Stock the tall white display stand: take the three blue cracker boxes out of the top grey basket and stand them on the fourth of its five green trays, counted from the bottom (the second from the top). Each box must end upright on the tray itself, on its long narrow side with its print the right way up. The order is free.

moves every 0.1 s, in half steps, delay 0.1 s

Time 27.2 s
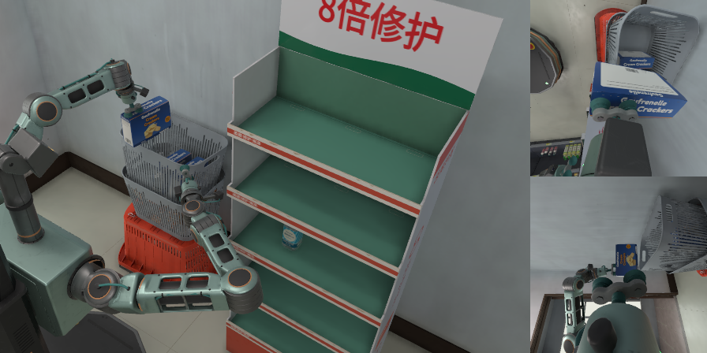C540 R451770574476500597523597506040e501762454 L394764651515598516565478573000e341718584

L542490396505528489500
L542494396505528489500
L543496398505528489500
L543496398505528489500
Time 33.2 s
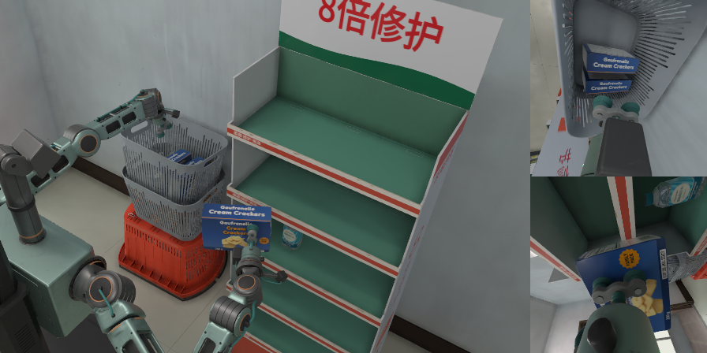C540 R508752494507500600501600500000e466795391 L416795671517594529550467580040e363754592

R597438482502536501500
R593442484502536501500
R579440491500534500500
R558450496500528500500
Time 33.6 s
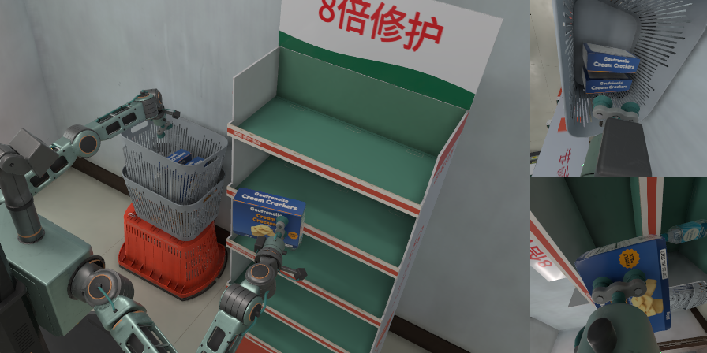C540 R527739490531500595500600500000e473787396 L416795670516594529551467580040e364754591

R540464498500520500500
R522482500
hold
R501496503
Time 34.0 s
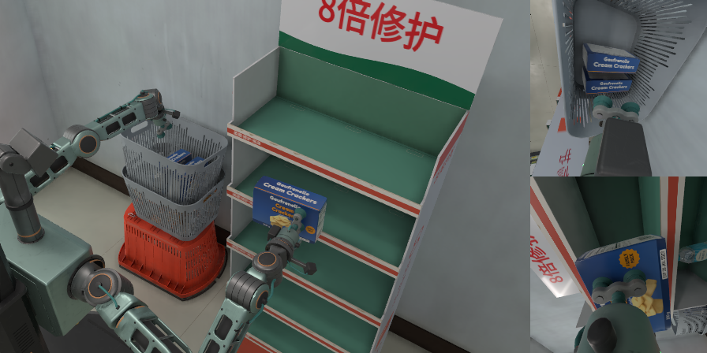C540 R536732489545501590500600499000e478783401 L416795671516594529550467580040e364754591

hold
R503498499503500499500
R517498500503502499500
R537498499
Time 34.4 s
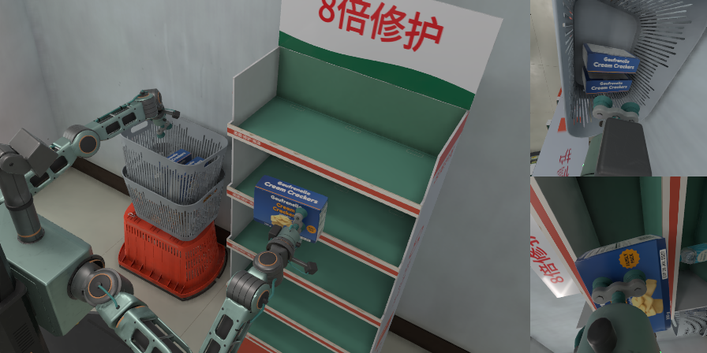C540 R537732489545500589500600500000e478783401 L416795671516594529550467580040e364754591

R566500499501504503500
R589502498502506501500
R603500498500508500500
R609500497500508500500
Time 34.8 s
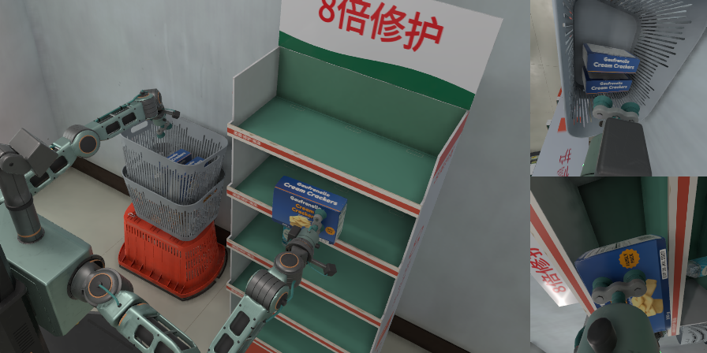C540 R551732489547500588500600500000e482780404 L416795671516594529550467580040e364754591

R610502498500508500500
R610500498502508501500
R608502506502508501500
R599508514500508500500
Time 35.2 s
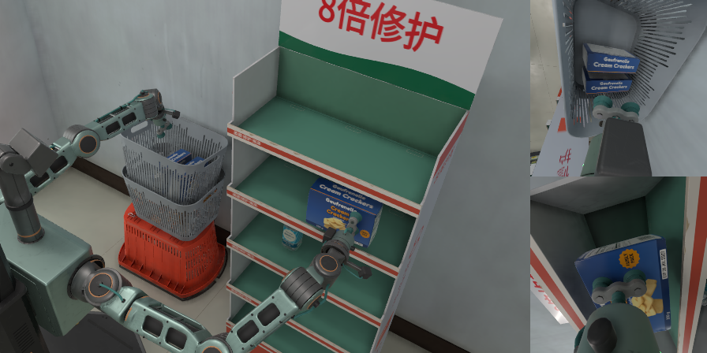C540 R574732488551500586499600500000e490774416 L416795671516594529550467580040e364754591

R567532519
R532556517
R509562508
R501552503
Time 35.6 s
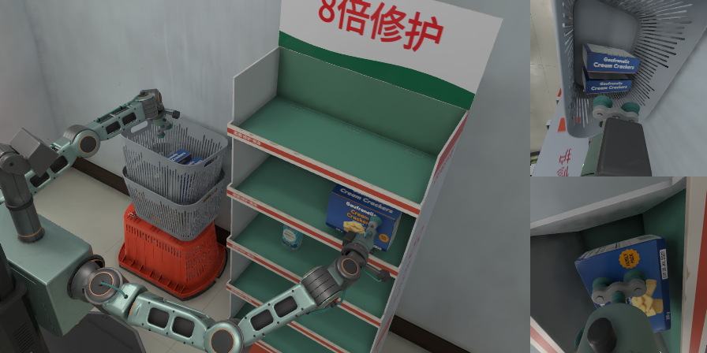C540 R586741492554501584499600499000e494771424 L416795671516594529550467580040e364754591

R497536501
R497524501
R497512501
hold
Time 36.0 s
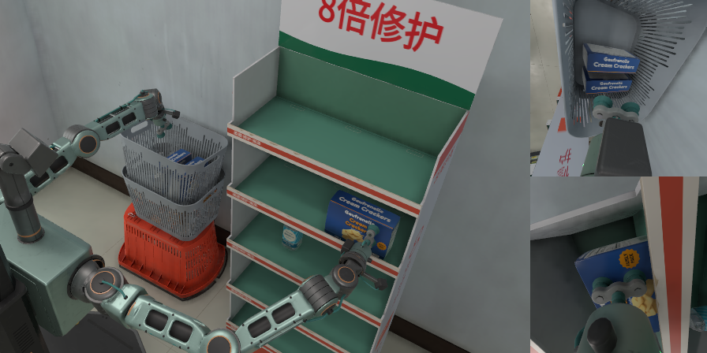C540 R586747492554500584499600501000e492774419 L416795671516594529550467580040e364754591

hold
R501504503497500498530 L501520503
R501502503 L501540506
L502570511501500498500
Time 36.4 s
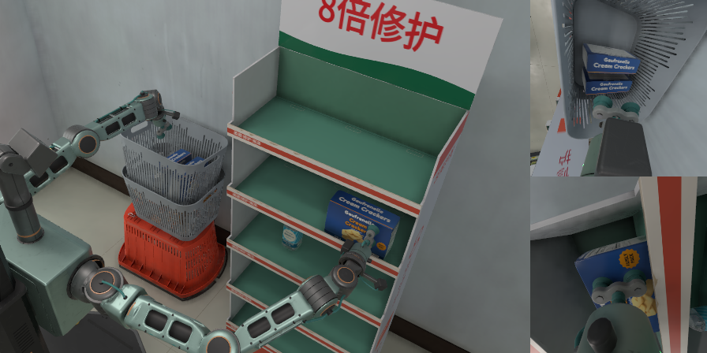C540 R586747492554499584499600501000e492774419 L416798671516594529550467580040e364755592

R497500501 L503588517501498498500
R487494487 L500602517501498498500
R475488476500498500500 L500604517503498499500
R447486486500492500500 L500600517
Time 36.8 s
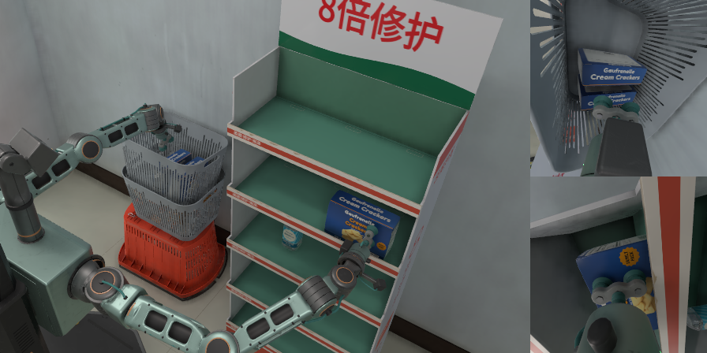C540 R585747490554500584500600500040e491775418 L416817674517594530549466580040e364763594

R421486506500486500500 L501590513501498498460
R403488526500482500500e470510455 L497572505500498500500
R398490539500480500500e474506463 L493550495496500502500e500534500
R396492545500478500500e479504471 L489530485491500506500e501520498
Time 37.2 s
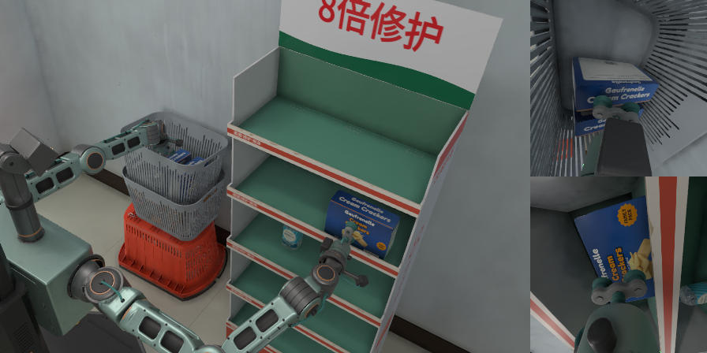C540 R568744492546500589500600500040e486777410 L416833676516594530549466581000e364776595

R395492547500476500500 L487520479487500508500
R395490547500476500500 L485512475484500509500
R396490545500478500500 L483510472483500510500
R400492543500478500500 L485506475484500509500
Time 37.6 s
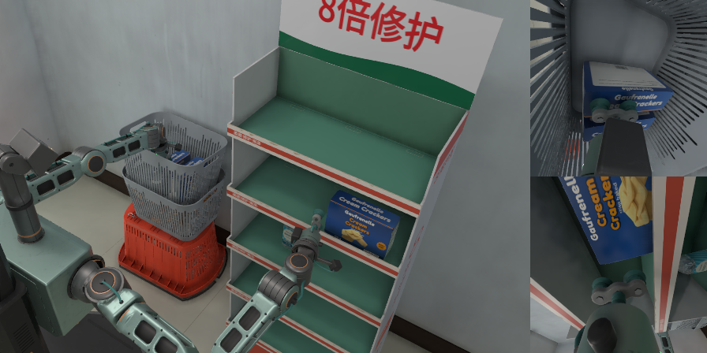C540 R547743502532500595500600500040e482778405 L413837672511597521550477583000e364779595

R407492541500480500500 L490506483488500507500
R429494534500484500500 L495508494
R451494525500488500500
R474498514
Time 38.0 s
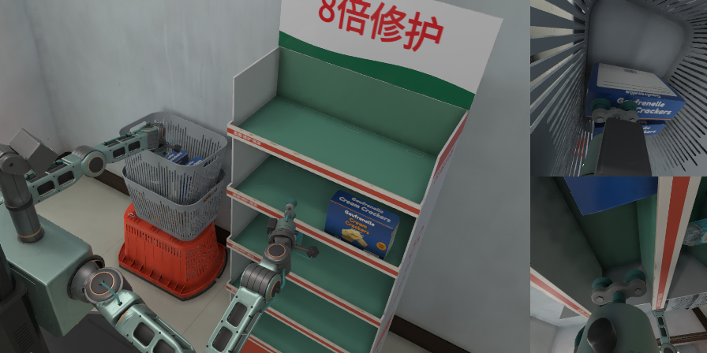C540 R530741509521500598500600500040e481780403 L411838668506599513551486585000e364778595

hold
hold
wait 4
R501500503
hold
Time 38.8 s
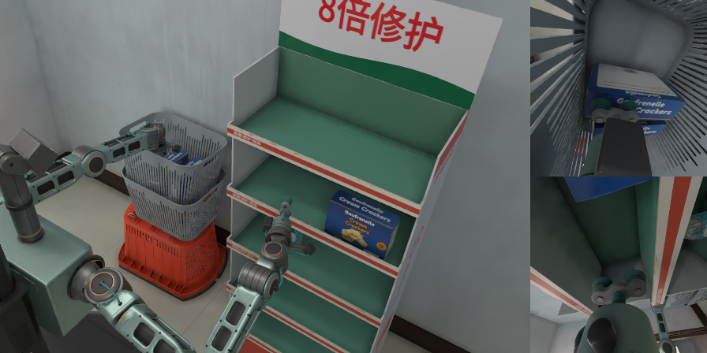C540 R528741510519500598500600500040e481780403 L411838668506599513551486585000e364778595

hold
R499498502
R496498502 L503502502
R479500510500496500500 L504486505
